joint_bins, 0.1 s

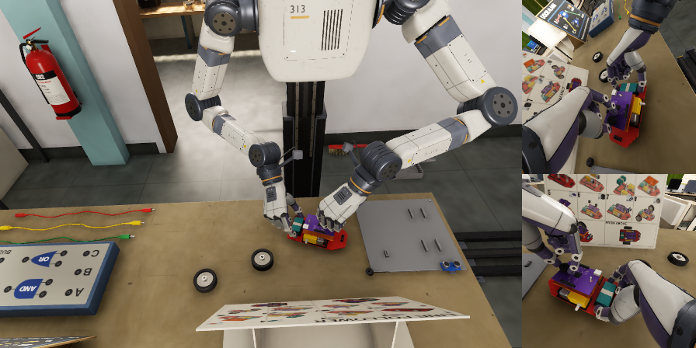R joints -15 24 -36 116 -15 -45 78, 381 -60 25, 17 51 -84, 96 -27 3, 33, tips 21 14 124, 16 81 125, 6 44 73, -10 40 65, -22 40 58. L joints 39 37 -73 109 47 -52 -1, 413 31 69, -1 3 -100, -39 92 3, 2, tips 1 -36 124, 29 -60 125, 6 -45 70, -10 -41 62, -22 -40 56. Torso joints 837. Base. Camera 932 -107 771, -72 -5 -70, -1 100 -7

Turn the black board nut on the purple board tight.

128 128 128 128 128 128 128 84 128 128 128 128 128 128 128 128 128 128 128 128 128 128 128 128 128 128 128 128 128 128 30 132 129 128 123 128 128 128 128 128 128 128 128 128 128 128 128 128 128 128
